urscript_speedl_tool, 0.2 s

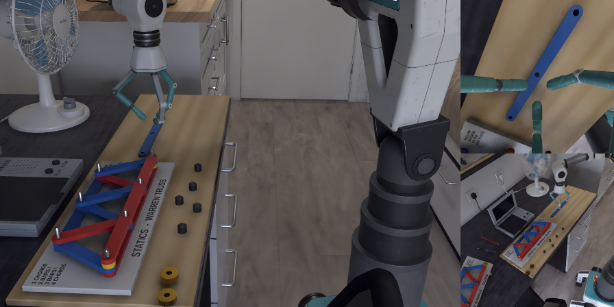R -186 475 1104, 0 100 0, 100 0 -6, 31, tips 0 -22 168, 19 11 168, -19 11 167. Base. Camera 513, 0 44 90, 100 0 0

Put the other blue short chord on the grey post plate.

speedl(in_tool([0.013, -0.004, 0.053, 0.00, 0.00, 0.00]), a=5)
rq_move(210)
set_thumb([0.000, 0.000, 0.000])
set_index([0.000, 0.000, 0.000])
set_middle([0.000, 0.000, 0.000])
set_base([0.000, 0.000, 0.00])
